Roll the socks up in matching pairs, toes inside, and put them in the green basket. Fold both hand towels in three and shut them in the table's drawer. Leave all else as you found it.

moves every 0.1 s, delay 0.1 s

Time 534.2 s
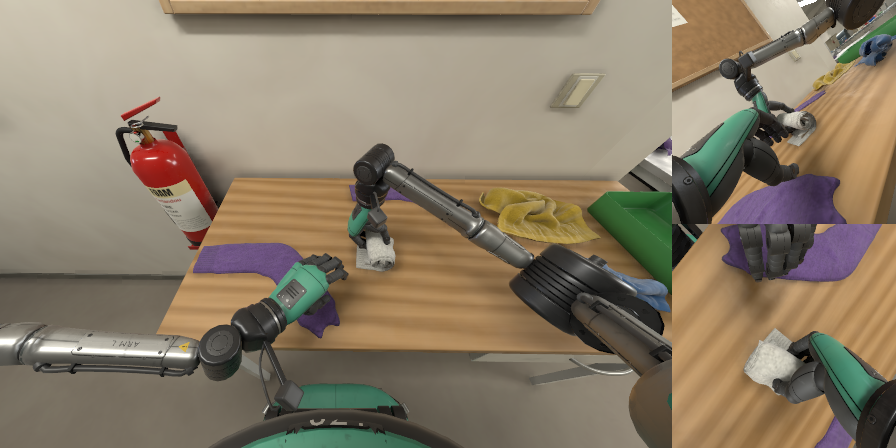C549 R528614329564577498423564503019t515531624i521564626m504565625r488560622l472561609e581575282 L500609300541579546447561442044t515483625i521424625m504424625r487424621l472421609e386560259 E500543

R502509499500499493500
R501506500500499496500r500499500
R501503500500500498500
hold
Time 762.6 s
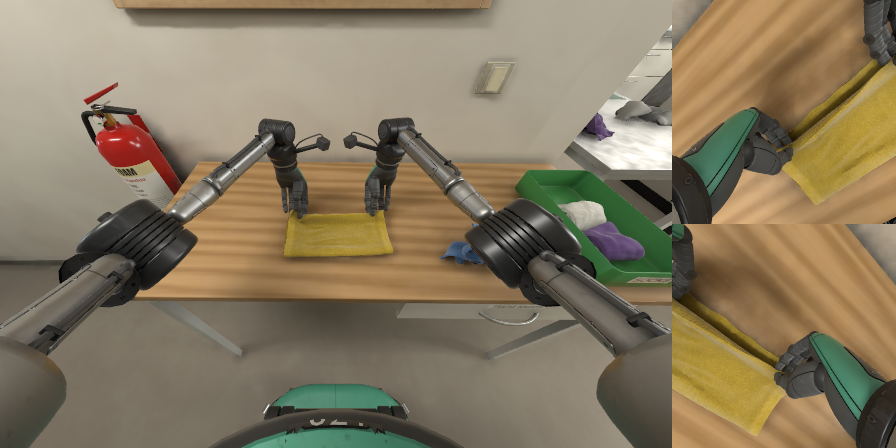C549 R527615358497575434489565575001t517541623i522557625m504557625r487552622l473554609e563564293 L476615356503575434490434425002t517458622i521440625m504442625r488445622l472444609e437564292 E500543

Li499512496
L499500500
hold
R500500500
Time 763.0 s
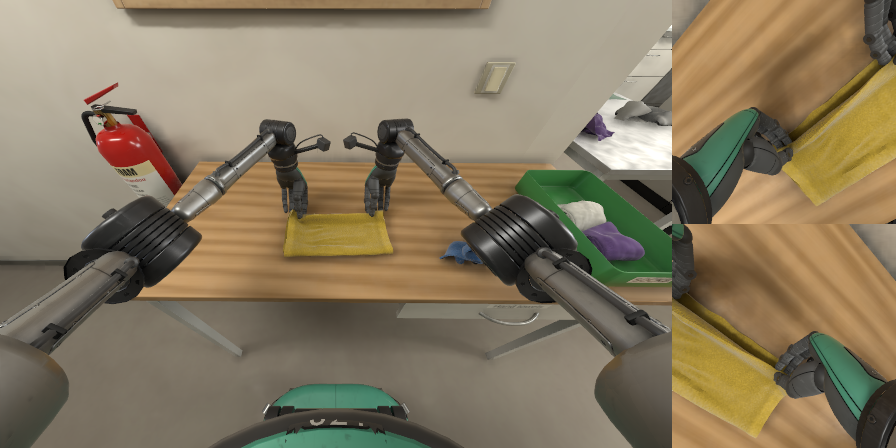C549 R526616358497575434489566575001t518541623i522557625m504557625r487551622l473553609e561563293 L476616357503575433490434426002t517458622i521441625m504442625r488445622l472444609e438563293 E500543

R500500500501500500500t499513495i498490497m501495498r500502500l500502500 L500499500501500500500t500489496i500509498m500504499r500499500l500499500
R500499500502500500500t498502499i499497499m501500499r500506500l499506500 L501499500t499501500i500503499m500500499r500496500l500495500
R500499500502500500500t497494501i499502500m500503500r500508500l500506500 L501500500502500499500t499508502i500499500m500497500r500494500l500493500
R500500500502500500500t497494501l500506500 L501500500503500499500t498509502r500495500
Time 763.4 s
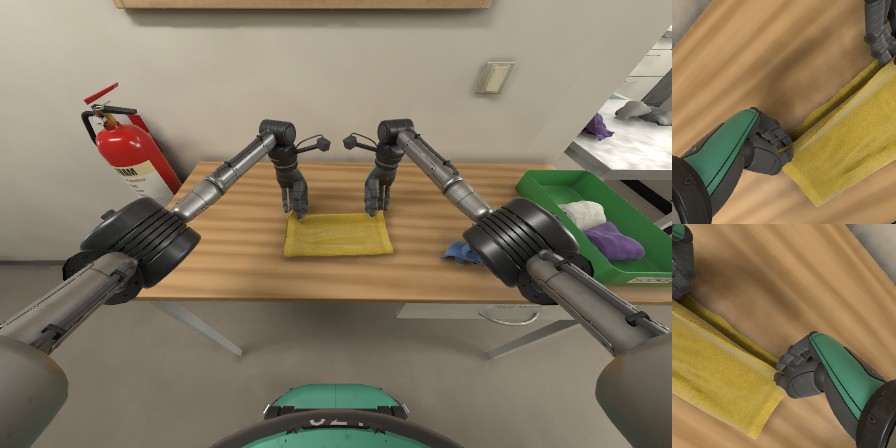C549 R526616359497576435489564576003t517540623i521557626m504558625r487555622l472557609e562563293 L476616357503575434490435425004t516460623i521441625m504441625r488443622l472441609e438563293 E500543

R500500501502500500500t498490501i500506500m500505500r500506500l500507500 L500500500503500499500t498510501i500496500m500496500r500495500l500496500
R499500501503500500500t500495500i500503500m500502500r500503500l500504500 L501500501503500499500t499505500m500498500
R499500501503500500500t500495500i500505500m500504500r500505500l500505500 L501500501503500499500t500504500i500496500m500497500r500496500l500496500
R500500502503500500500t500498500i500502500m500502500r500503500 L501500502503500499500m500497500r500497500
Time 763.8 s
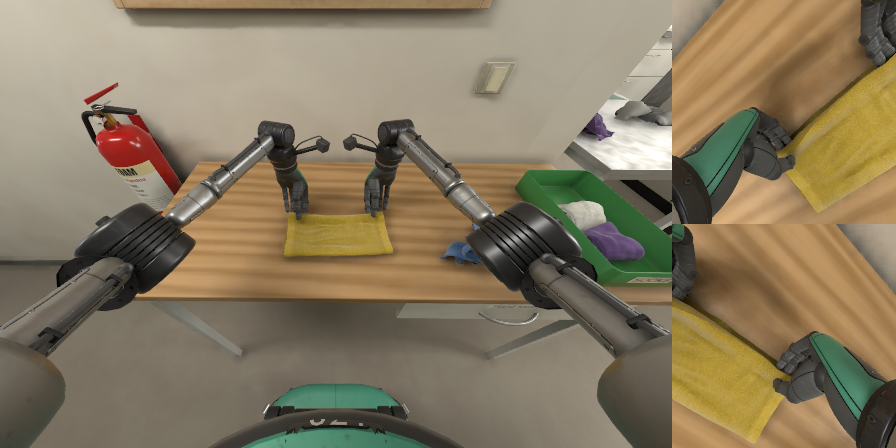C549 R526616359497579438489561578016t515531624i521562625m504562625r487562622l472564609e564565292 L477616357504578438489439422018t515470624i521437625m504437625r488437622l472435609e436565292 E500543

R500501504508500501500t500496500i500504500m500504500r500505500l500504500 L501501503508500499500t500503500i500497500m500496500r500497500l500496500
R500501505514500502500t500498500i500502500r500503500 L500502504513500498500i500497500r500497500
R500500507516500503500t500496500i500504500m500504500r500504500l500504500 L500501506516500498500t500503500i500497500m500497500r500497500l500497500
R500499510517500503500t500498500i500502500r500502500l500502500 L501500510517500497500i500497500r500497500l500497500e480509489
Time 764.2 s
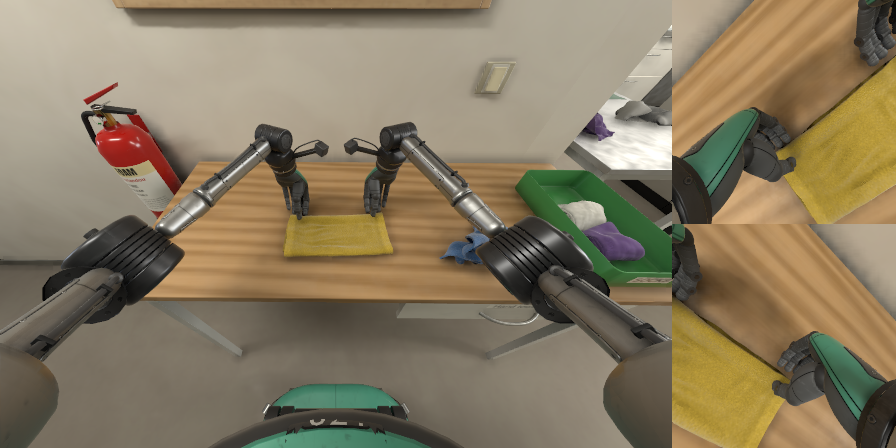C549 R526617362495587450488549586023t515528624i521566625m504566625r487567622l472568609e568569289 L477617359506586450488451414025t515473624i521433625m504433625r488433622l472431609e431568289 E500543

R500499515517500503500t500496500i500504500m500504500r500503500l500504500 L501500515517500497500t500503500i500497500m500497500r500497500l500497500e484506491
R500499518517500502500i500502500 L500498518517500497500t500503500r500497500l500497500
R500497516516500502500t500496500i500503500m500503500r500503500l500504500 L500497516516500498500t500504500i500497500m500497500r500497500l500497500
R499495511515500502500i500502500m500502500 L500495511515500498500m500497500
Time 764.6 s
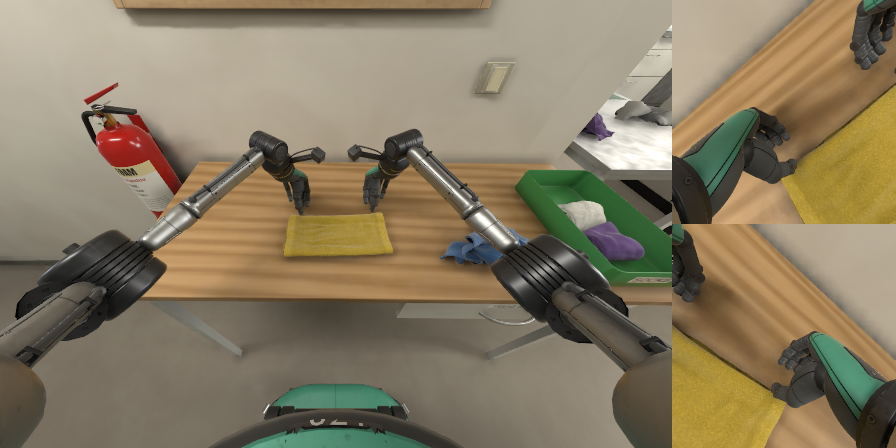C549 R526617369492596473487525596031t515524624i521570626m504570625r487570622l472573609e574574285 L477617367509596473486475404031t515476624i521430625m504430625r488429622l472427609e424571285 E500543

R500491505512500502500t500497500i500503500m500502500r500503500l500502500 L500492504512500498500i500498500r500498500l501498500
R500486500509500502500m500502500l500502500e513502493 L500487500509500498500t500502500i500498500m500498500r500498500l501498500
R500481498508500501500t501498500i500502500m500502500r500502500e514499495 L500481498508500499500r500498500
R500477498507500501500t501498500i500502500m500502500r500502500l500502500 L501476498508500499500t501502500i500498500m500498500r500498500l500498500
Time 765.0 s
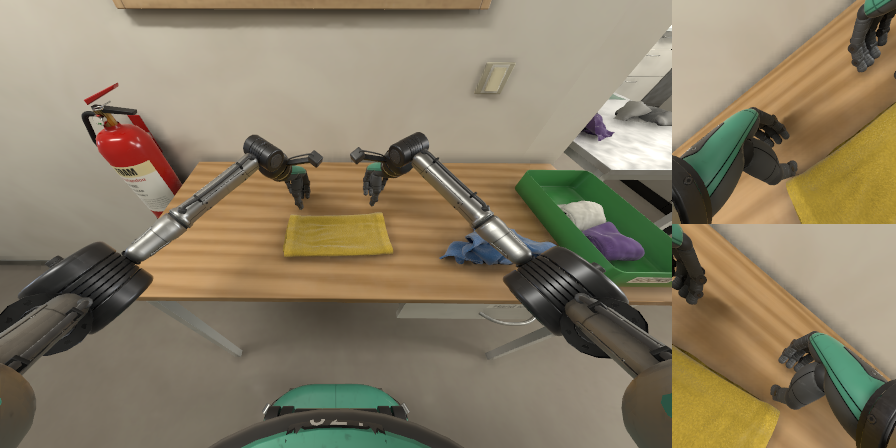C549 R526612372489599490486509599037t514521624i521573626m504573625r487573622l472575609e579576282 L477613370511599490486491401037t514479624i521427625m504427625r488426622l473424609e419574282 E500543

R500475498507500501500m500502500 L500475498507500499500
R500474499506500501500t500498500l500502500 L500475498506500499500t500502500r500499500
R500479499505500501500i500501500 L500479499504500499500i500499500l500499500
R500484499503500501500 L500484500503500499500t500501500
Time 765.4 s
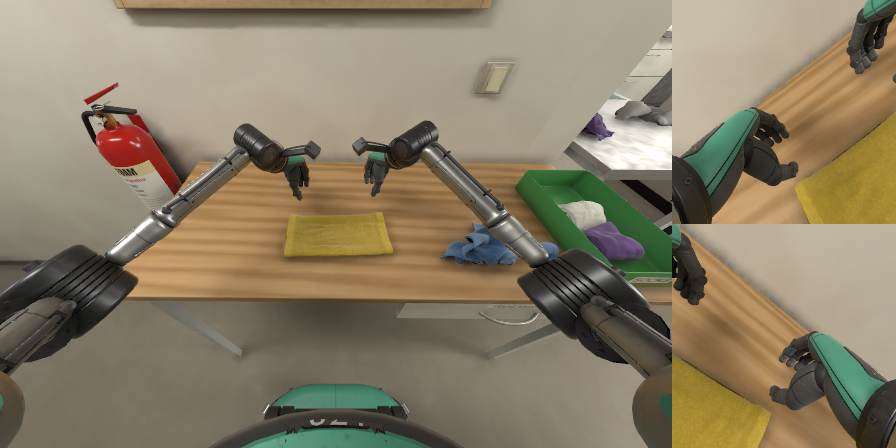C549 R526602372488599500487498599041t515519624i521574626m504575625r487575622l472577609e584576280 L477602369512599500486502401040t515481624i521426625m504425625r488425622l473423609e415573280 E500543

R500492499 L500491500
R500497500501500500500
hold
hold
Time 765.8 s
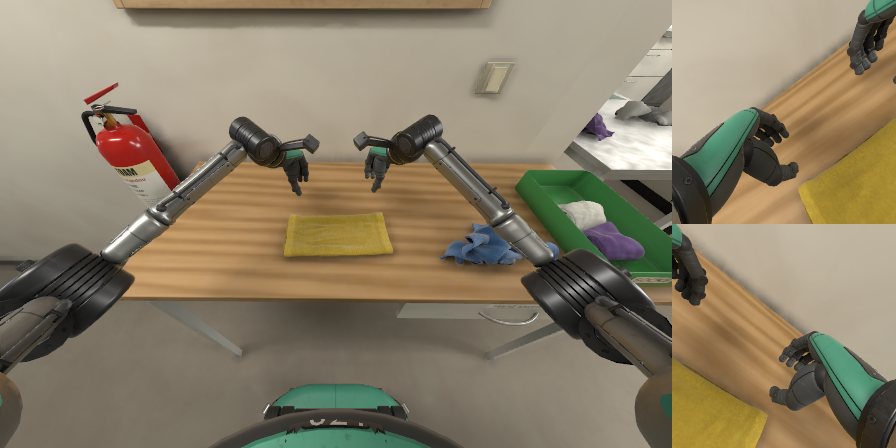C549 R526599371487599503487496599042t515519624i521575626m504575625r487575622l472578609e585575280 L477599369513599502486504401041t515481624i521425625m504425625r488425622l473422609e414572280 E500543

hold
B500496500
B500488500
B500479500
B500471500
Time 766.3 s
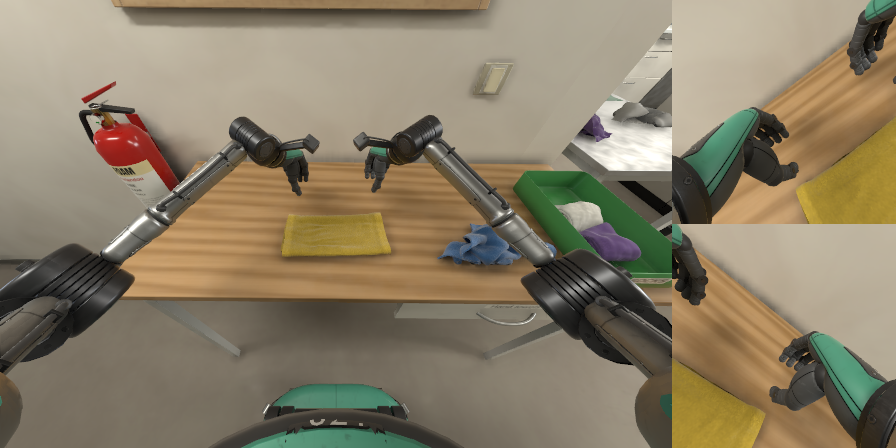C549 R526599371488599503487496599042t515519624i521575626m504575625r487575622l472578609e585575280 L478599369514599502486504401041t515481624i521425625m504425625r488425622l473422609e415572280 E500543

B500463501
B500456501
B499451501
B499446500
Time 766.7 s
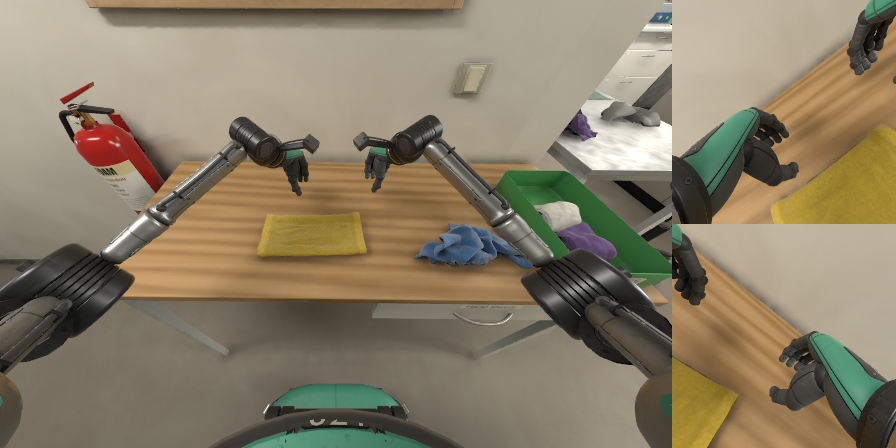C549 R526599371488599503487496599042t515519624i521575626m504575625r487575622l472578609e582575280 L477599369513599502486504401041t515481624i521425625m504425625r488425622l473422609e412572280 E500543

B500442501
B500439501
B500437501
B500437500
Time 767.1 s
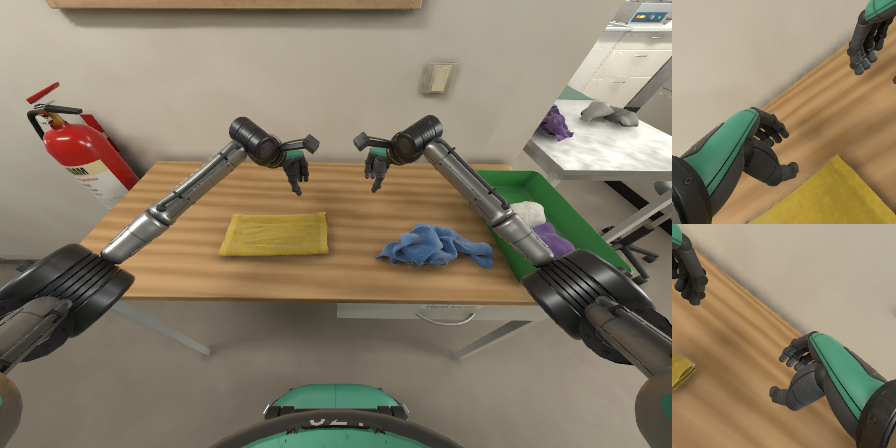C549 R526599371487599503487496599042t515519624i521575626m504575625r487575622l472578609e581575280 L477599369513599502486504401041t515481624i521425625m504425625r488425622l473422609e411572280 E500543

B500438501
B499440501
B499443501
B500448500
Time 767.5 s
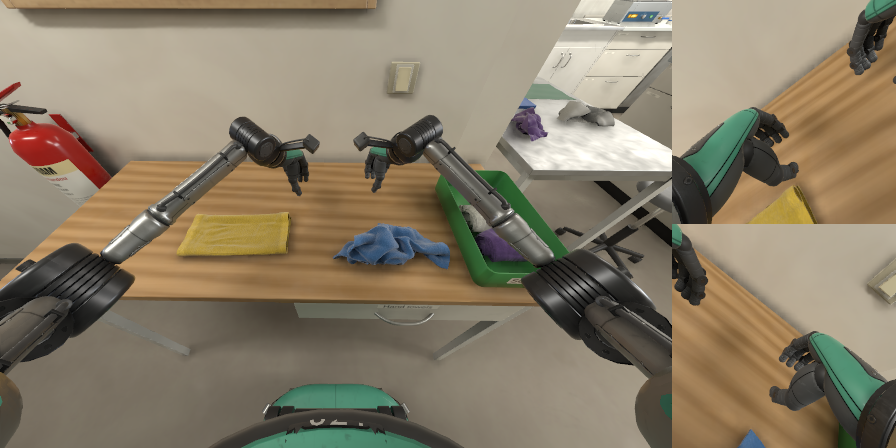C549 R526599371487599503487496599042t515519624i521575626m504575625r487575622l472578609e581575280 L477599369513599502486504401041t515481624i521425625m504425625r488425622l473422609e411572280 E500543

B500453500
B500459500
B500466501
B500474501
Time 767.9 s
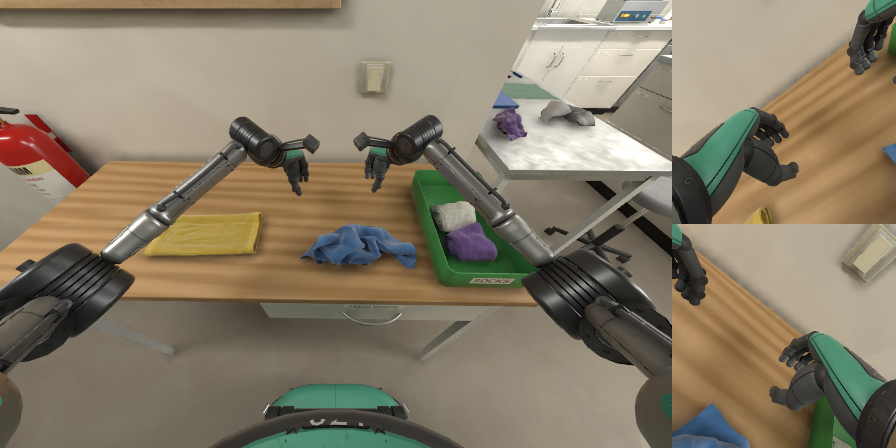C549 R526599371487599503487496599042t515519624i521575626m504575625r487575622l472578609e582575280 L477599369513599502486504401041t515481624i521425625m504425625r488425622l473422609e412572280 E500543

B500483500
B500492500
hold
hold
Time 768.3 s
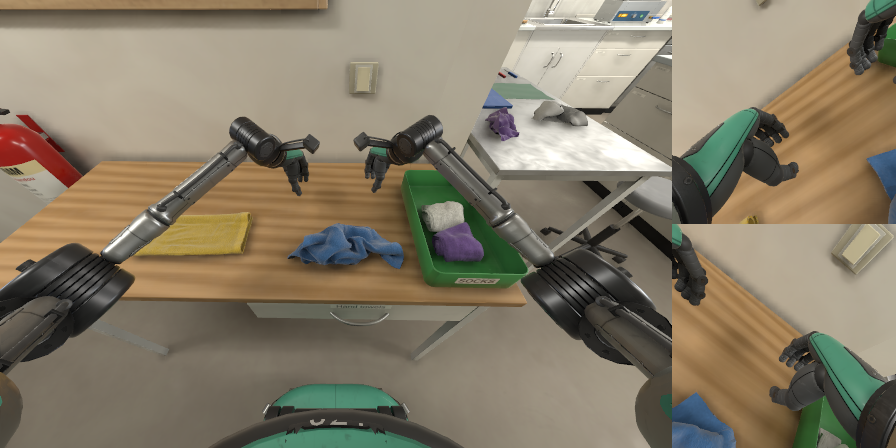C549 R526599371487599503487496599042t515518624i521575626m504575625r487575622l472578609e584575280 L477599369513599502486504401041t515481624i521425625m504425625r488425622l473422609e414572280 E500543

hold
hold
hold
hold
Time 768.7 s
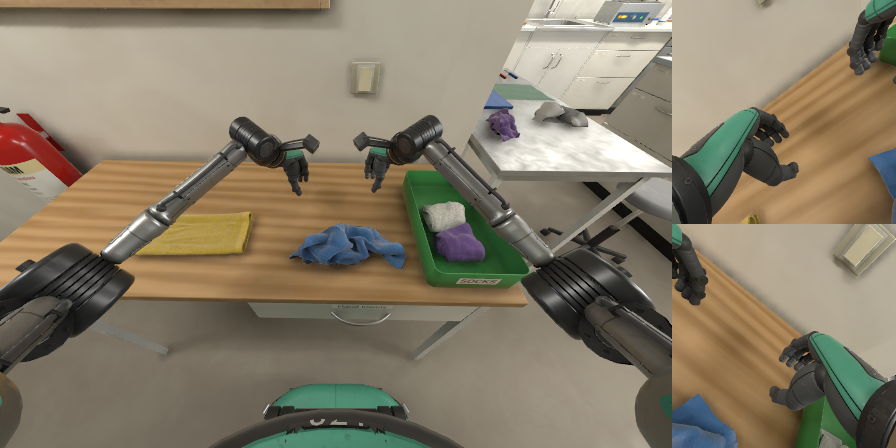C549 R526599371487599503487496599042t515518624i521575626m504575625r487575622l472578609e585575280 L477599369513599502486504401041t515481624i521425625m504425625r488425622l473422609e414572280 E500543

hold
R500499499 L501500499
R505498495 L510500496499500500500
R511496490499501500500 L521499493498501501500l500501500
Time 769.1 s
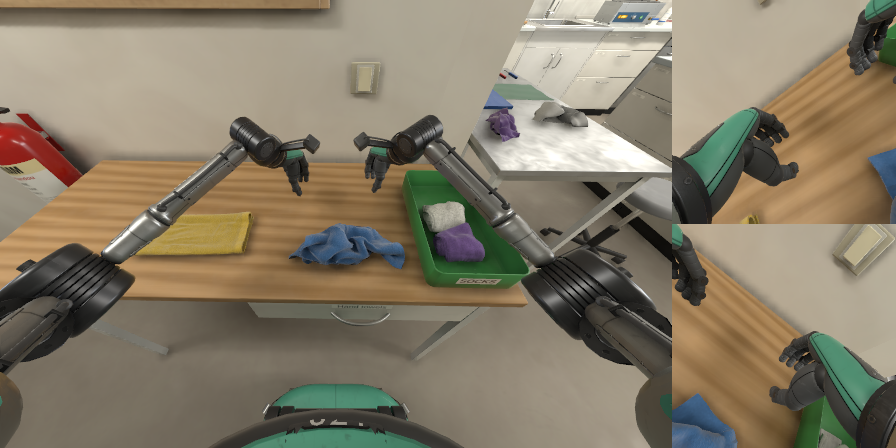C549 R526599371487599503487496599042t515519624i521575626m504575625r487575622l472578609e585575280 L478599369513599502486504401041t515481624i521425625m504425625r488425622l473422609e415572280 E500543

R516493484 L531499490497501502500i500501500
R519492480499502500500 L537500487496502502500t500499500r500501500
R518492478499502501500 L537501486495502502500t500495500
R517492478 L534501488495501503500t500499500i500501500m500501500
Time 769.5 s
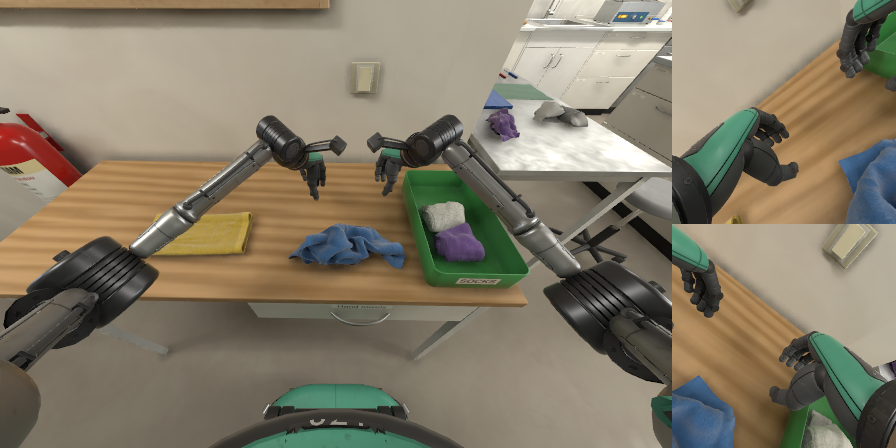C549 R533596364487599502489497599042t515518624i521575626m504575625r487575622l472578609e591576276 L491599364511599496484498401040t515481624i521426625m504425625r488425622l473423609e421573283 E500543

R516493479498501500500 L530501489496501503500t500496499i500502500
R515493479498502500500 L527502490496502502500t500501500i500501500r500501500l500501500
R514493479499502500500 L522502491495502502500
R512495478498502500500 L518502492495502502500i500499500m500499500
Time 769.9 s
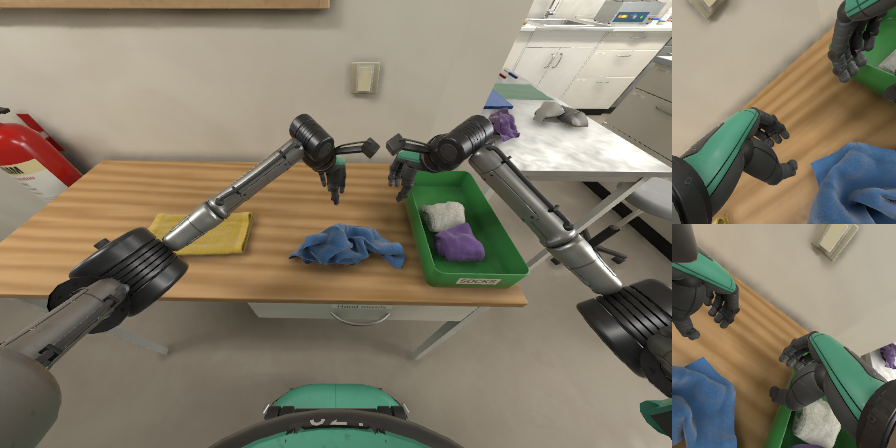C549 R540593355487599501491498600042t515518624i521575626m504575625r487575622l472578609e599576269 L504600360507599489482491402036t515478624i521427625m504426625r488426622l473424609e431572287 E500543

R511495479 L513503493496501502500i500500501m500501500
R509495479499501500500 L509504494496501502500t500499500i500501500m500502500r500501500l500501500
R508496479499502500500 L505509496495501502500t500496499m500501500
R507496480499504500500 L501515497494501501500t500499500i500502499m500501500r500502500l500502500
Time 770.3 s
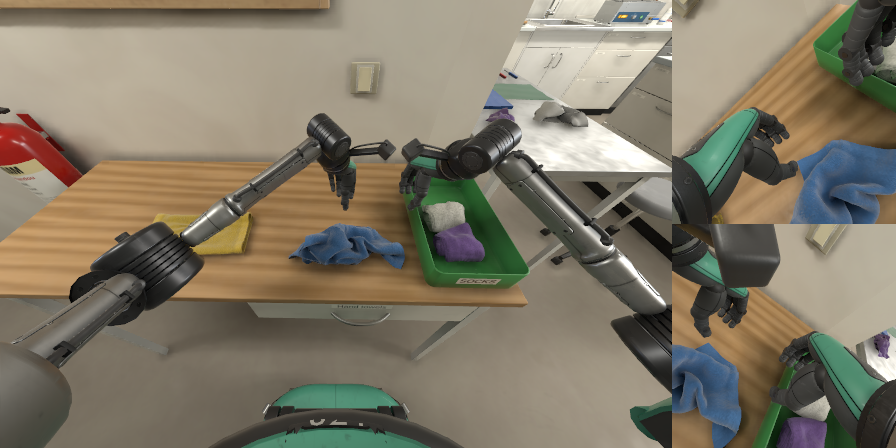C549 R544591345487599500494499600042t515518624i521575626m504575625r487575622l472578609e605575263 L509602356504598482481483403036t515479624i521427625m504427625r488427622l472425609e437571289 E500543

R506496480499504500500 L500523498493500501500t500498500i500502500
R504497479499504500500 L499529498493500501500t500493499i500505500m500502500e506503499
R503498479 L499529497495500501500t501486497i500507499m500503499e502504498
R501499480500502500500 L499524495t500502500i500499500m500501500
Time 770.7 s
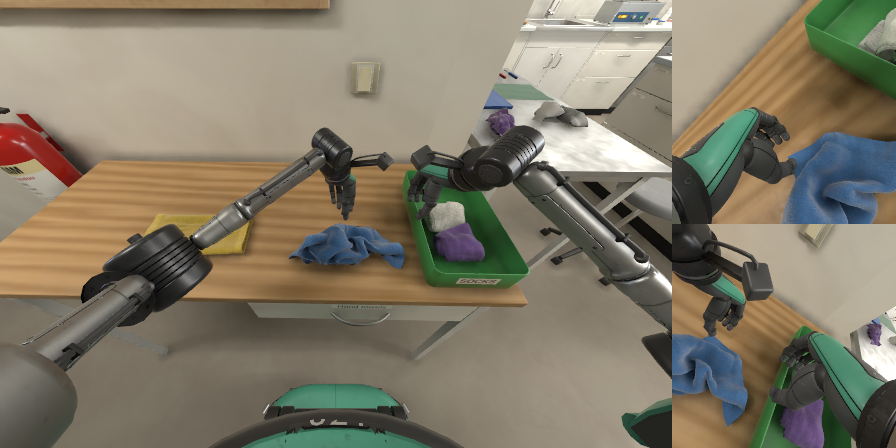C549 R547590337487599500500500600042t515518624i521575626m504575625r487575622l472578609e610574257 L509613355502596472480473406028t515473623i521432625m504429625r488429622l472426609e440572289 E500543

R500500483 L499517494m500499501
R500500487 L498511495501500500500t499509502m500499501
R499500493 L499505497
L500502499501500500500
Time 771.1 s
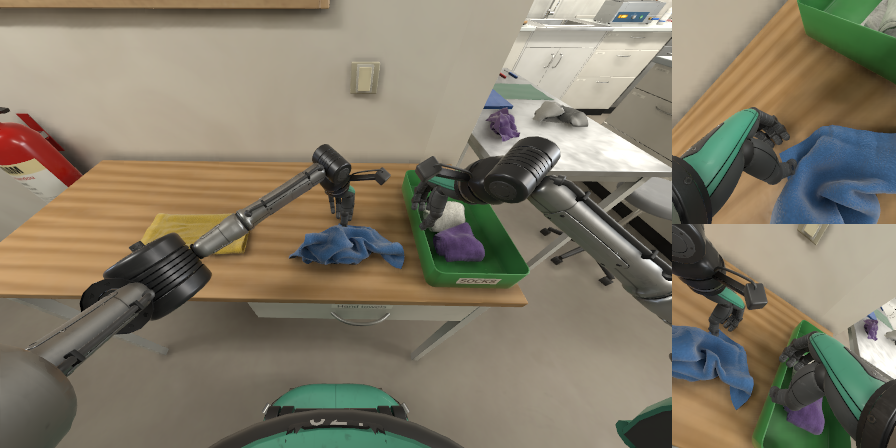C549 R547590330487599501501500600042t515518624i521575626m504575625r487575622l472578609e613573252 L508619353501596472481473406033t515477624i521430625m504429625r488429622l472426609e439575287 E500543

L500500500
hold
R500499500
hold
hold
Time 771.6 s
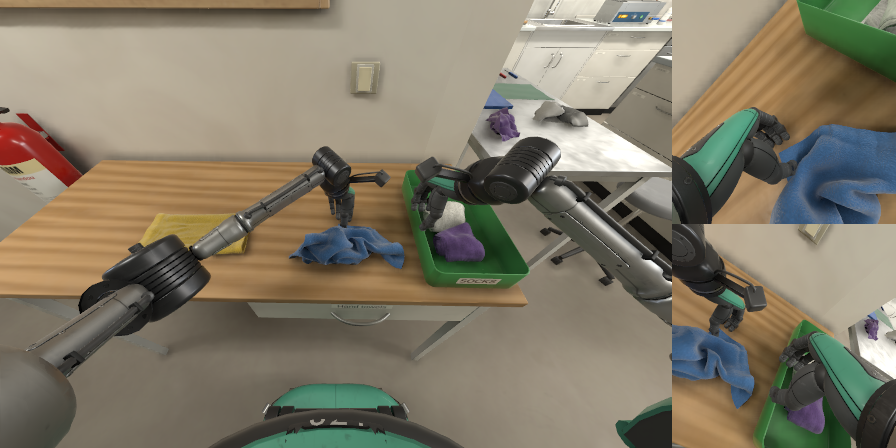C549 R547590330487599500501500600042t515518624i521575626m504575625r487575622l472578609e613573252 L508619353501596473481473406034t515478624i521429625m504429625r488429622l472426609e439575287 E500543

L500500500
L500501499
L500501499
hold
L500501500t500498500i500501500m500502500r500501500l500502500
L500501499499500500500t501495499m500501500r500506500l500506500
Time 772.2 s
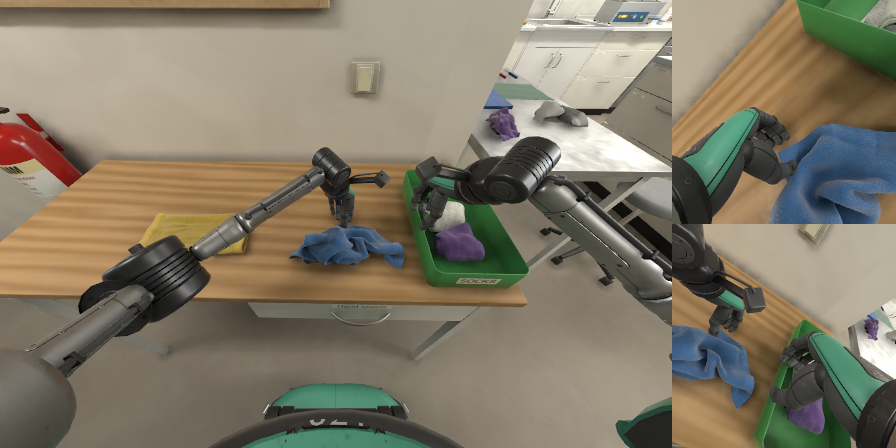C549 R547590330487599500501500600042t515518624i521575626m504575625r487575622l472578609e613573252 L508620353501596473481473406034t515478624i521429625m504429625r488429622l472426609e439575286 E500543

L500501498t500497500m500502500r500502500l500502500
L500501498499500500500t500497500i500501500r500504500l500504500
L499501498498500500500t501491498i500504499m500503499r500503500l500503500
L499501498t501483495i500509498m500505498l500504500
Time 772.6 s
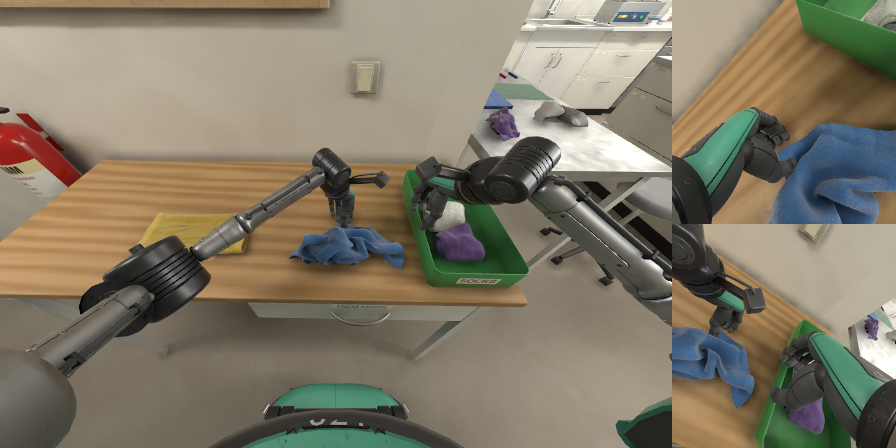C549 R547590330487599500501500600042t515518624i521575626m504575625r487575622l472578609e613573252 L508620352501596472481473406028t515474624i521431625m504431625r488432622l472430609e439575286 E500543

L499500498498500500500t501484495i499509498m500505499r500502500
L500500498498500501500t501486495i499508498m500505499r500502500l500502500
L500500499498500501500t501493498r500503500l500502500
L500500499498500501500t499514506i501496503m500500502r500501500l501500500
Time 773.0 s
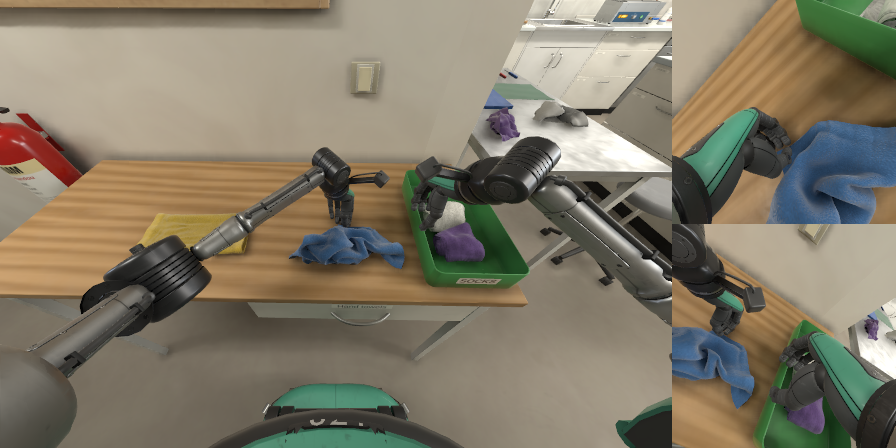C549 R547590330487599500501500600042t515518624i521575626m504575625r487575622l472578609e613573252 L508621351501595469481469407002t516456619i520441623m504437624r488436622l472434609e440575286 E500543

L499500499497500500500t499511504i501496502m500498501r500503500l500503500
L499500498497500500500t499511504i501496502m500499501r499500500l500501500
L500501498497500501500t499500500i500501500r500503500l500503500
L500501498497500501500t501489497i499506498m500503499r500503500l500503500
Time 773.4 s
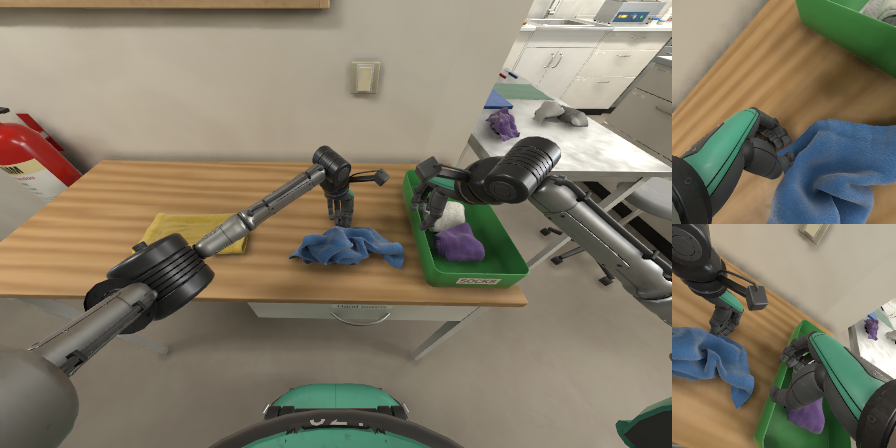C549 R547590330487599500501500600042t515518624i521575626m504575625r487575622l472578609e613573252 L508621351500594465481466408013t516465623i521438625m504437624r488439622l472437609e440575287 E500543

L500501498496500501500t502479492i499510496m500505498
L499500499495500501500t502480492i500510496m500505498
L500500499495500501500t501488495i500506498
L499500499495500501500r500501500
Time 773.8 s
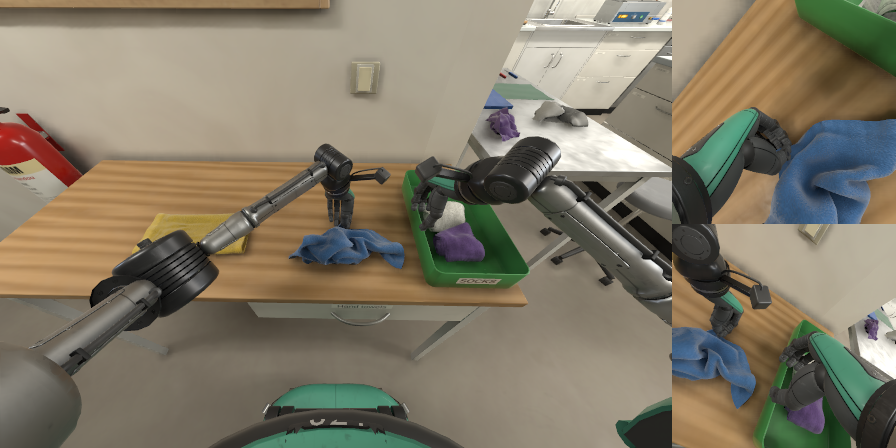C549 R547590330487599500501500600042t515518624i521575626m504575625r487575622l472578609e613573252 L508621350499591460481460410000t516453619i521444623m504440623r488441622l472440609e443574288 E500543

L500501499495500501500i499507498m500504499l500501500
L500501500496500501500t501490496m500505499r500502500l500502500
Li500507498
Li500508498m501505499
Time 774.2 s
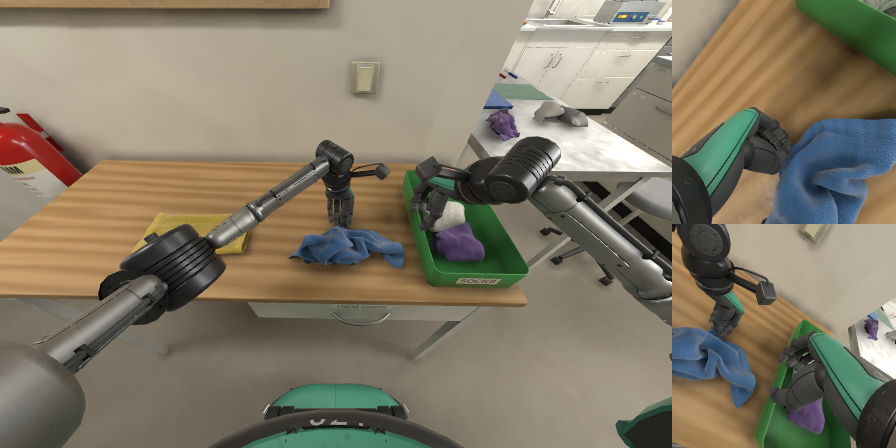C549 R547590330487599500501500600042t515518624i521575626m504575625r487575622l472578609e613573252 L508621349498588453482454413000t516452620i520444623m504440624r488443622l472441609e446572289 E500543

Lt502489495i500509497m501506499r500501500l500501500
L499501499t502488494m501506498r500502500l500502500
Li499509497
Lm500506498
hold
L500500500t501487494r500501500
Lm501506498l500501500
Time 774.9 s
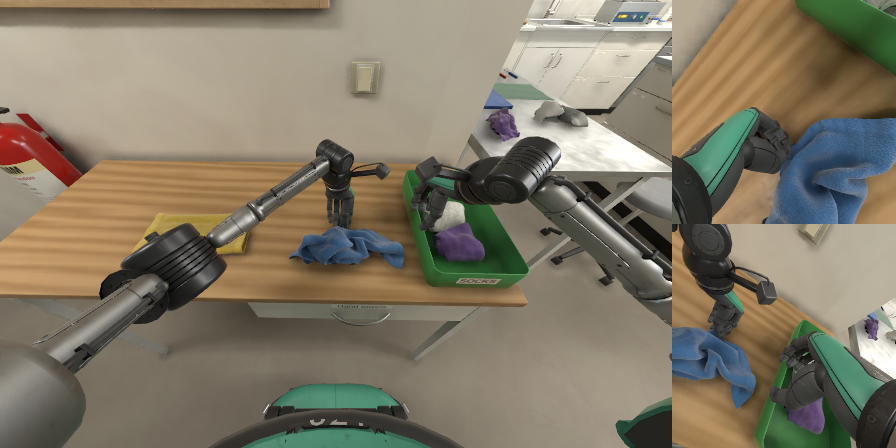C549 R547590330487599500501500600042t515518624i521575626m504575625r487575622l472578609e613573252 L508621349497588453482453413000t516453620i521445624m504441625r488446622l472443609e446572289 E500543

Lt502486494i499510496m501507498
hold
Lr500501500
Lm500507497l501501500
Lt501485493i500511496
L499499502501499500500
L498497504502499499500
L498495505503500499500
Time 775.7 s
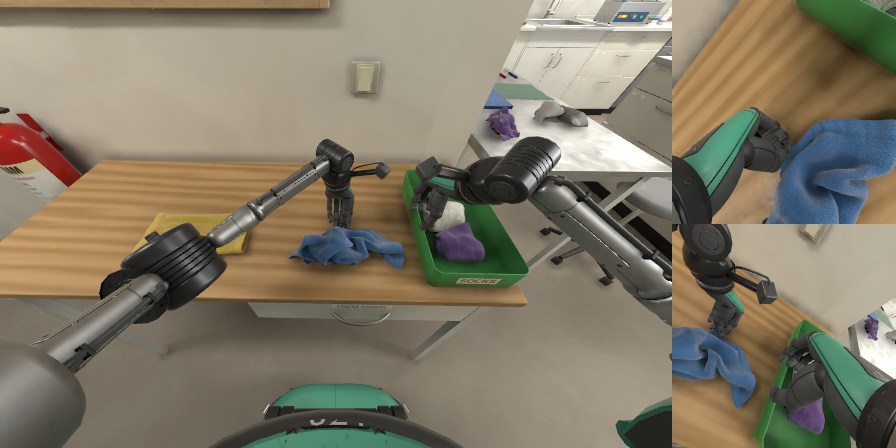C549 R547590330487599500501500600042t515518624i521575626m504575625r487575622l472578609e613573252 L508621350498589454483454413000t516452621i521445625m503442625r488447622l473445609e446572289 E500543

L498494505503500500500m501508497
L498494505503500500500r500501500
L498495504503500499500
L499497503l500501500
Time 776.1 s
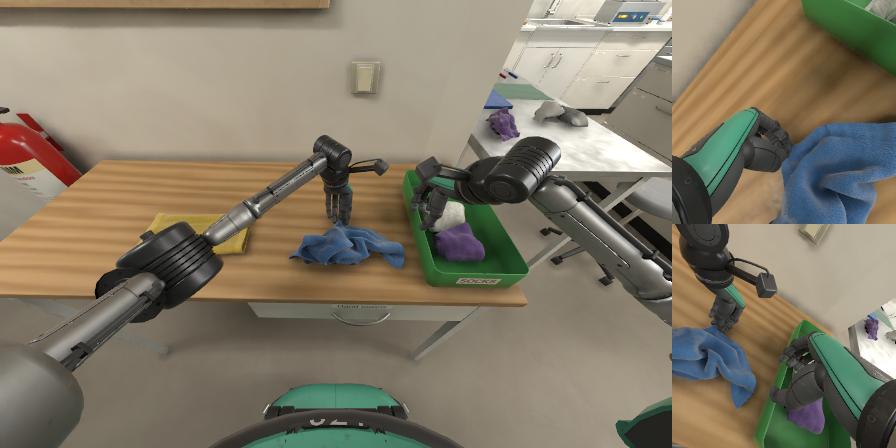C549 R547590330487599500501500600042t515518624i521575626m504575625r487575622l472578609e613573252 L507618352498591458482458411000t516452621i522445625m504442626r488448622l473445609e444571289 E500543

hold
hold
hold
L497499502501500500500
L494498506502500500500
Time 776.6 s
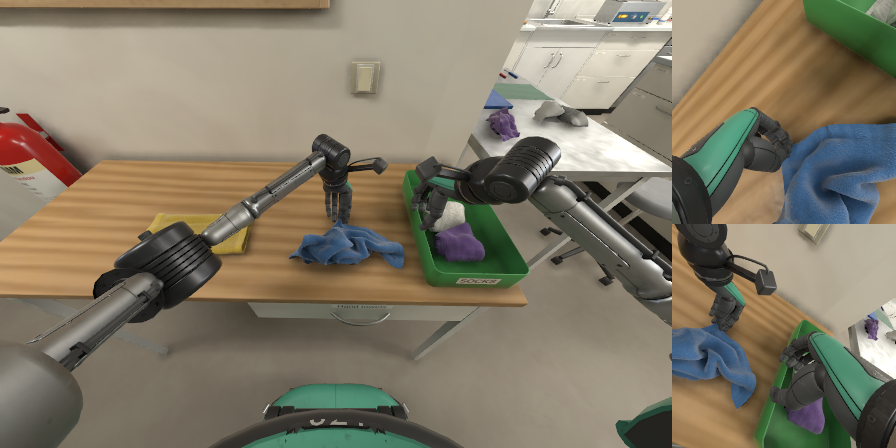C549 R547590330487599500501500600042t515518624i521575626m504575625r487575622l472578609e613573252 L507618353499591459482459410000t516452621i522445625m504442626r488448622l473446609e444571289 E500543

L491496509502501500500
L489495511503501499500
L488496511503501499500
L488497511503501499500
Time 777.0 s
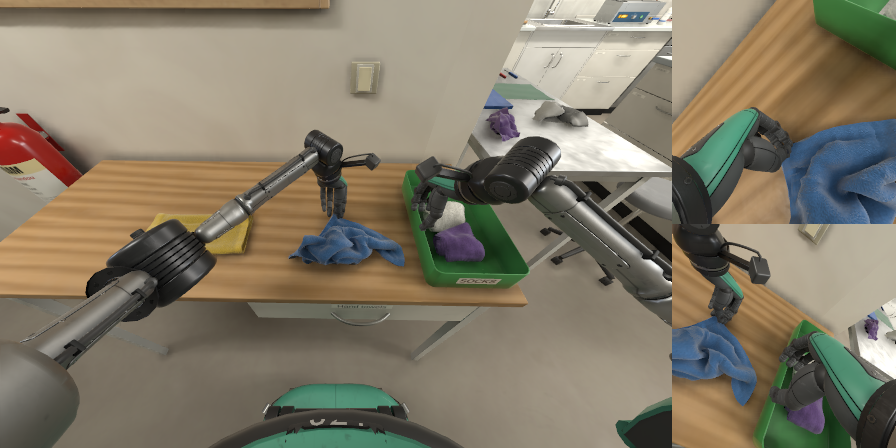C549 R547590330487599500501500600042t515518624i521575626m504575625r487575622l472578609e613573252 L502616357499593463481463409000t516452621i522445625m504442626r488448622l473446609e442570290 E500543

L488496511503501500500
L488496511503501500500
L487497511503501499500
L486498510503501499500
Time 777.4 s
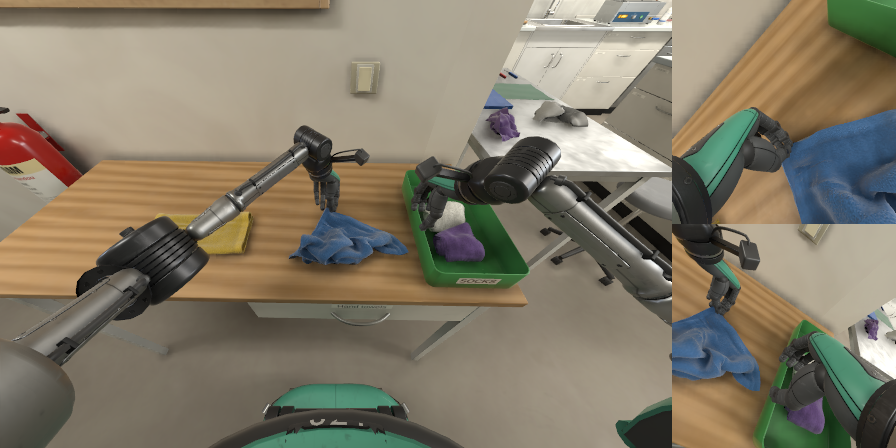C549 R547590330487599500501500600042t515518624i521575626m504575625r487575622l472578609e613573252 L497615362499594466479467408000t516452621i522444625m504442626r488448622l473446609e439569290 E500543

L486498510503501499500
L487498510503501499500
L486498509
L486498509502501499500
